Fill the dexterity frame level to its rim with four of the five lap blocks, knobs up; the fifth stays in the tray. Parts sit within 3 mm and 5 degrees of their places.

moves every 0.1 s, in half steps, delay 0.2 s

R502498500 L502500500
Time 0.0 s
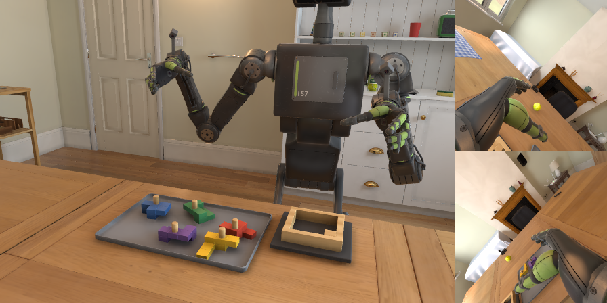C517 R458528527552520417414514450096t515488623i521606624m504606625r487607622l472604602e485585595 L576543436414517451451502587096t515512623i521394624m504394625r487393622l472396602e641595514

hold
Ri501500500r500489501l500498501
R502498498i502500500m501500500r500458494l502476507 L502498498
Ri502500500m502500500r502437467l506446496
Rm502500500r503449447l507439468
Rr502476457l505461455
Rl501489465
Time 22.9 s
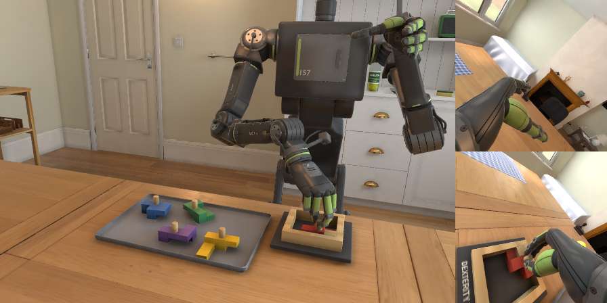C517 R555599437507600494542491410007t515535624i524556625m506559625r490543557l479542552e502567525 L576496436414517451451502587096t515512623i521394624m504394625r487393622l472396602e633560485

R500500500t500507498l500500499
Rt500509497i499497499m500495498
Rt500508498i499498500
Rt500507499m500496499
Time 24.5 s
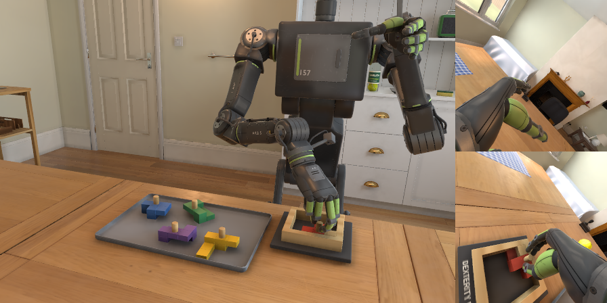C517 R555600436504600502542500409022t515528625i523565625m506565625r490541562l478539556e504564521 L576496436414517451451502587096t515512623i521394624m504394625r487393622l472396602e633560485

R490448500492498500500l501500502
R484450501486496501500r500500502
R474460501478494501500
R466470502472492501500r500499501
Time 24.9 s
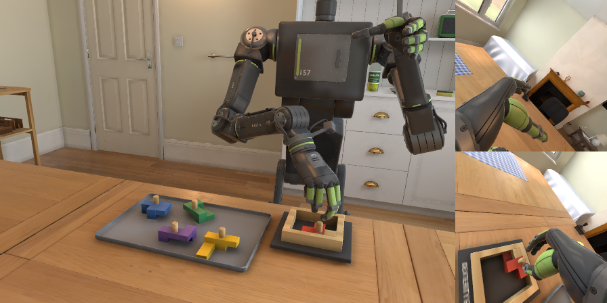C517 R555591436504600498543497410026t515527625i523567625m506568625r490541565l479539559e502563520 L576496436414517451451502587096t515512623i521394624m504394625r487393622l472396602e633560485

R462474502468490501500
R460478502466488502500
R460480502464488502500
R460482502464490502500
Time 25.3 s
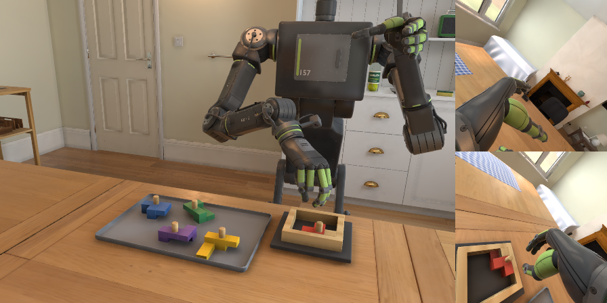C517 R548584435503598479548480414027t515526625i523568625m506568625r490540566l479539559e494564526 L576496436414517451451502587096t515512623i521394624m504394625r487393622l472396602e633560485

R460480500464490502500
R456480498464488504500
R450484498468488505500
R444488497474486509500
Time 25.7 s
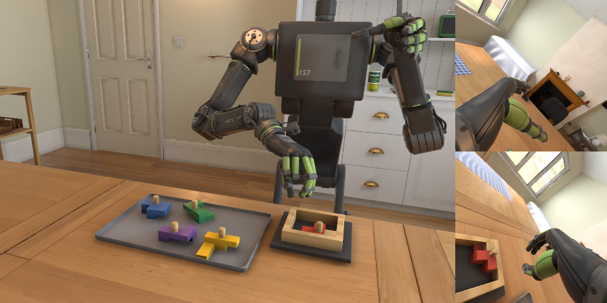C517 R539580434504589454555460427027t515526625i523568625m506568625r490540566l479539559e485565535 L576496436414517451451502587096t515512623i521394624m504394625r487393622l472396602e633560485

R434494493487484513500
R425500489497484516500
R427506487509484516500
R433512487521486513500
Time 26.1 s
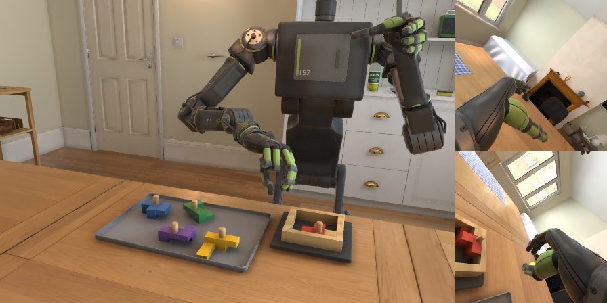C517 R527577432504579439565452441027t515526625i523568625m506568625r490540566l479539559e473558540 L576496436414517451451502587096t515512623i521394624m504394625r487393622l472396602e633560485

R443514489528486509500
R453516490534486504500
R459518490536488502500
R461520490536488502500
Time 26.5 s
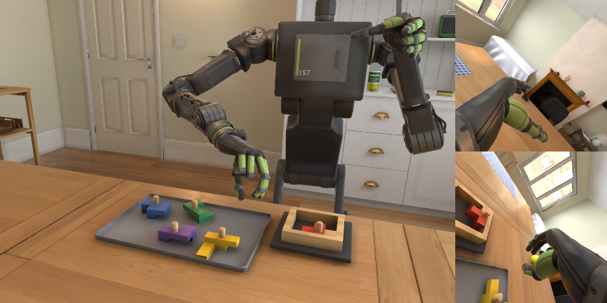C517 R512580429502587450575466444027t515526625i523568625m506568625r490540566l479539559e463542535 L576496436414517451451502587096t515512623i521394624m504394625r487393622l472396602e633560485

R459520490536488502500
R459518490534488502500
R463516490532490503500
R470514491528492503500
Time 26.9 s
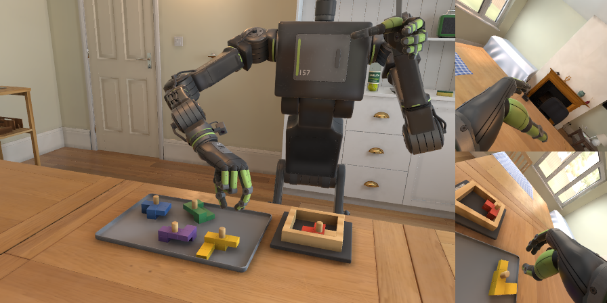C517 R503585428505597475581482444027t515526625i523568625m506568625r490540566l479539559e467538525 L576496436414517451451502587096t515512623i521394624m504394625r487393622l472396602e633560485

R478510495520494503500
R486506499512496503500
hold
hold
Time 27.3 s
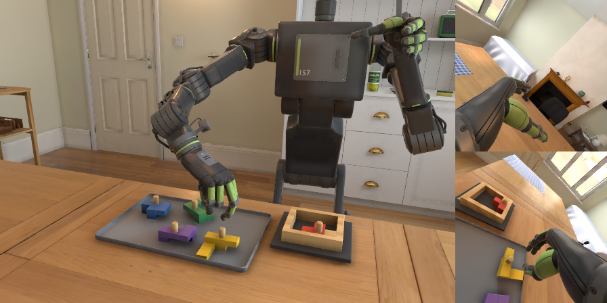C517 R496589426505600494584492447027t515526625i523568625m506568625r490540566l479539559e476533513 L576496436414517451451502587096t515512623i521394624m504394625r487393622l472396602e633559485

hold
R500498502
hold
hold
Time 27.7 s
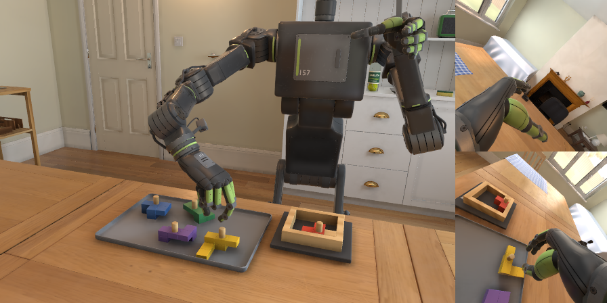C517 R495590426504600498585495448027t515526625i523568625m506568625r490540566l479539559e478533511 L576496436414517451451502587096t515512623i521394624m504394625r487393622l472396602e633559485

hold
hold
R502496504
R504496504
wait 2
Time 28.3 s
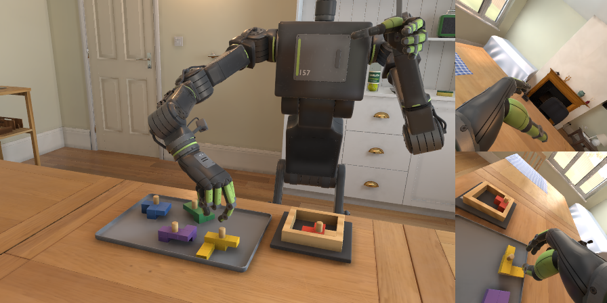C517 R495589426504600497585495448027t515526625i523568625m506568625r490540566l479539559e478533511 L576496436414517451451502587096t515512623i521394624m504394625r487393622l472396602e633560485

hold
R507508512
R513518519
R517530527
R519536527
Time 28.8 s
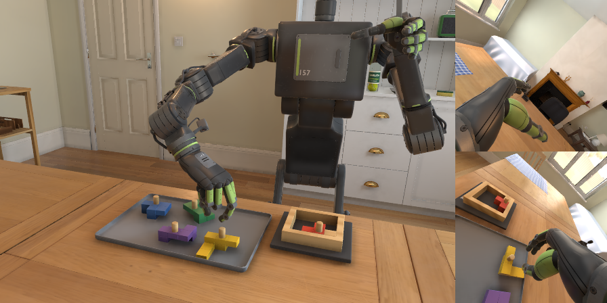C517 R496590427504600498585495448027t515526625i523568625m506568625r490540566l479539559e477533512 L576496436414517451451502587096t515512623i521394624m504394625r487393622l472396602e633559485

R515538521
R506532510
R502524504
R502516502
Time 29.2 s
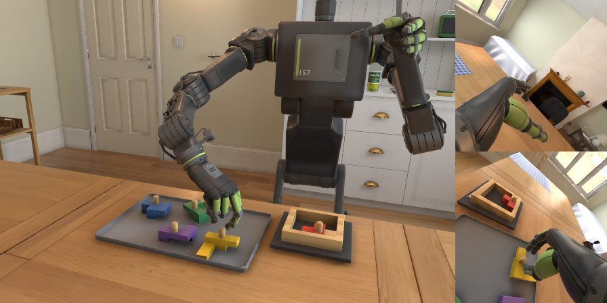C517 R499598432504600498585495448027t515526625i523568625m506568625r490540566l479539559e475538516 L576496436414517451451502587096t515512623i521394624m504394625r487393622l472396602e633560485

hold
hold
hold
R502498502t500506500i500489500m500489500
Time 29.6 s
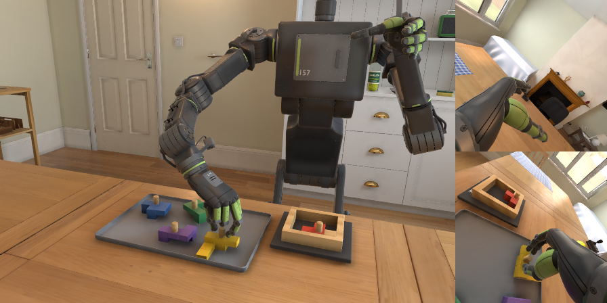C517 R499602432504600498585495448027t515526625i523568625m506568625r490540566l479539559e477540516 L576496436414517451451502587096t515512623i521394624m504394625r487393622l472396602e633560485

hold
Rt500506500i500495500m500494500
Rt500506500i500497500m500496500
Rt500503500i500499500m500499500
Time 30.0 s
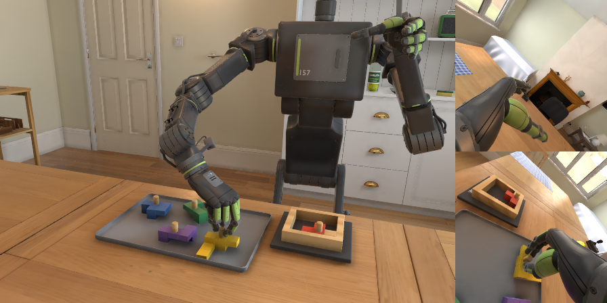C517 R499602432504600498585495448013t515531625i523559625m506559626r490540566l479539559e477540516 L576496436414517451451502587096t515512623i521394624m504394625r487393622l472396602e633560485

Rt500505498i500496499m500497498r500500499
Rt501509496i499495498m500495497r500500497l500500498
Rt501509496m500494497
Rr500500497l501500497
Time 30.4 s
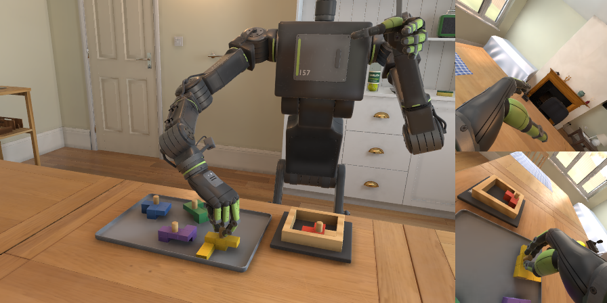C517 R499602432504600498585495448009t515534624i524557625m506558625r490540566l479539559e477540516 L576496436414517451451502587096t515512623i521394624m504394625r487393622l472396602e633560485

Rt500507498m500495498r500500497
Rl501501498
Rr500500497l500500498
Rl500500498
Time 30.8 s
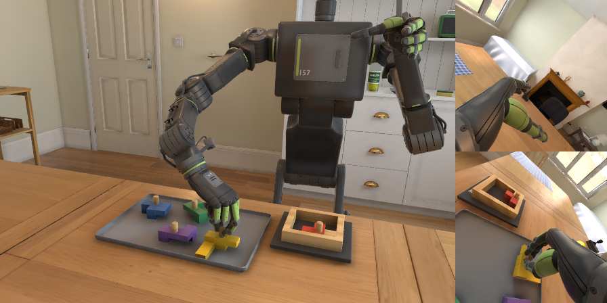C517 R499602432504600498585495448007t515534624i523556625m506558625r491540562l479539556e477540516 L576496436414517451451502587096t515512623i521394624m504394625r487393622l472396602e633560485

R500492502r500500497l500500498
R500482502
R502466502r499501498l500501498
R502448502
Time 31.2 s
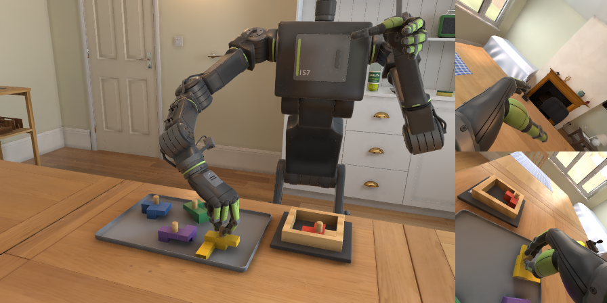C517 R499602432504600498585495448008t515534624i523556625m507558625r491540559l479540553e477540516 L576496436414517451451502587096t515512623i521394624m504394625r487393622l472396602e633560485

R504438504500502500500e478474505
R510436506500506500500r500501499l500501499e474472509
R522448507500514500500
R536462508500524500500
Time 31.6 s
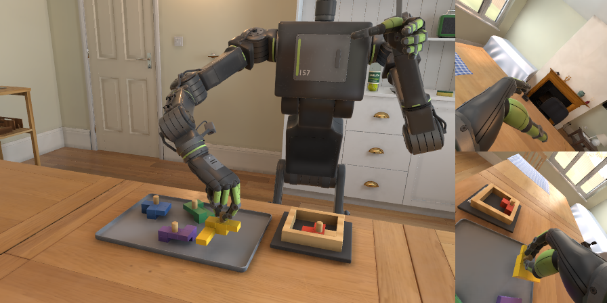C517 R499591432504600497585495447008t515534624i523556625m507558625r490540557l479541552e473536517 L576496436414517451451502587096t515512623i521394624m504394625r487393622l472396602e633560485

R549476512500530500500r500502499
R555486513500534498500t500508498
R559490515500538498500t500509497m499495498
R561490515500538498500t500511497i500496499m499494498
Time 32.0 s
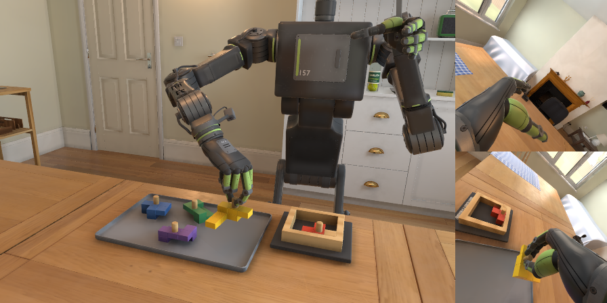C517 R507584434503600497573495432008t515534624i523556625m507558625r490542556l478542551e467534521 L576496436414517451451502587096t515512623i521394624m504394625r487393622l472396602e633560485

R561492513500538500500
R561494513500538500500
R561494513500538500500m500493497
R559496515500538500500
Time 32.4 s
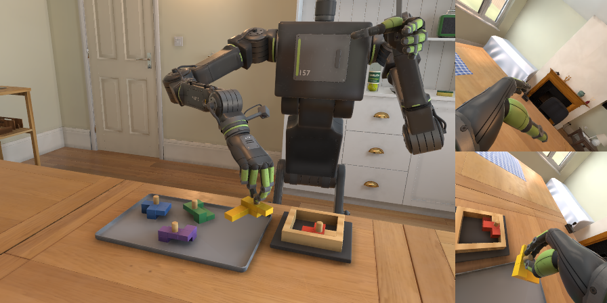C517 R520583436502600496552495415006t515535624i524555625m506558625r490543556l478542551e466534523 L576496436414517451451502587096t515512623i521394624m504394625r487393622l472396602e633560485

R561496513500538498500
R559496513500538500500
R559496513500540500500e545520470
R559496513498540500500
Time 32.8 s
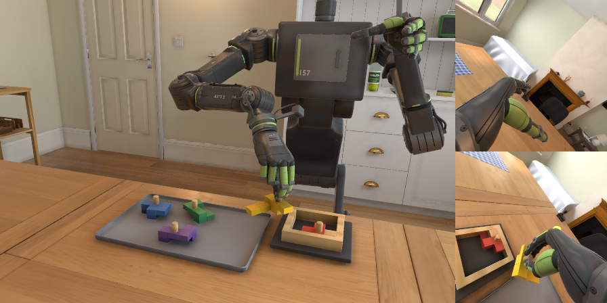C517 R532583439502600495526495404006t515535624i524555625m506558625r490543556l478542551e471538520 L576496436414517451451502587096t515512623i521394624m504394625r487393622l472396602e633560485

R559498513498538502500
R559500513498538504500
R559500513498538506500
R557502513498536508500
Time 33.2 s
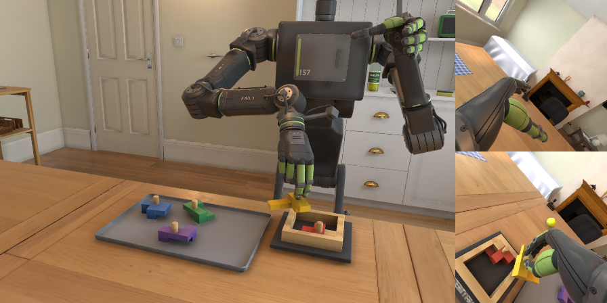C517 R545583441499600494497494400006t515535624i524555625m506558625r490543556l478542551e481543514 L576496436414517451451502587096t515512623i521394624m504394625r487393622l472396602e633559485

R557502513498536508500
R557502513498536508500t499507498i499497499m500494497e589506466
R555504511498536508500t499505498i499498499
R550502510498532508500t499507498
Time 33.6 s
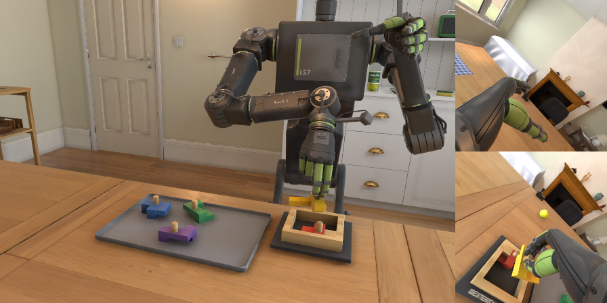C517 R557583444493600494471492405006t515535624i524555625m506558625r490543556l478542551e498548507 L576496436414517451451502587096t515512623i521394624m504394625r487393622l472396602e633559485

R543502510498526506500t500506498m500495498
R528500509498518504500t500507498e547492488
R512498507498510504500e524488489
R502496504
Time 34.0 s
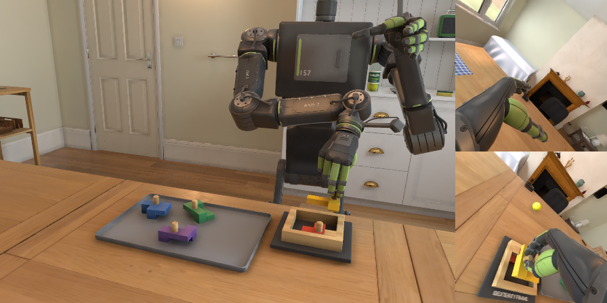C517 R567584446486599495451489414007t515534624i524555624m506558625r490543556l478542551e515548503 L577496436414517451451502587096t515512623i521394624m504394625r487393622l472396602e633560485

hold
hold
hold
hold
hold
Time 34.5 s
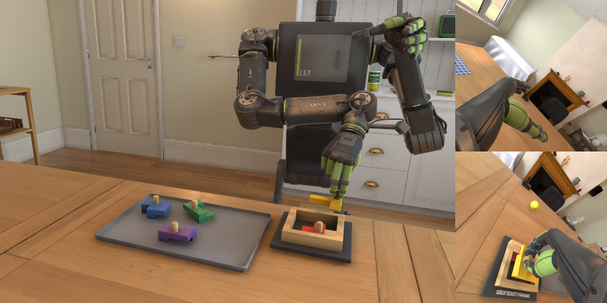C517 R568584446485599495449488415007t515534624i524555624m506558625r490543556l478542551e518547502 L576496436414517451451502587096t515512623i521394624m504394625r487393622l472396602e633560485

R496500500
hold
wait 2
R494504502504498502500
R490510502506496506500e494488494
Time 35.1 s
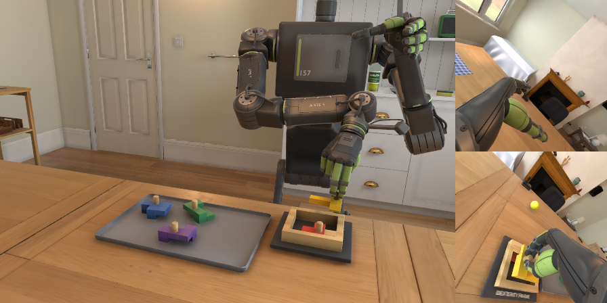C517 R567585446485599495449488415007t515534624i524555624m506558625r490543556l478542551e518547502 L576496436414517451451502587096t515512623i521394624m504394625r487393622l472396602e633560485

R492518502e494486492
R496522502e496492496
R498524502e498498498
R498520502e500496498
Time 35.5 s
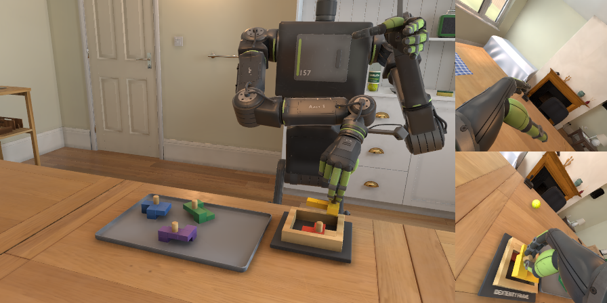C517 R566588446482598498450489414007t515534624i524555624m506558625r490543556l478542551e517545501 L576496436414517451451502587096t515512623i521394624m504394625r487393622l472396602e633560485

R498518502e500496498
R500516502e500496498
R504508504
R506500506
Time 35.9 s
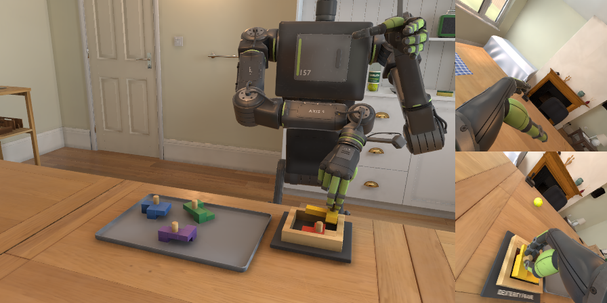C517 R566593446482598498450489414007t515534624i524555624m506558625r490543556l478542551e517545501 L576496436414517451451502587096t515512623i521394624m504394625r487393622l472396602e633559485

R500500504504500494500
R494502500505500488500e482494499
R492504500503500484500e472490497
R492506502501500484500e472492499
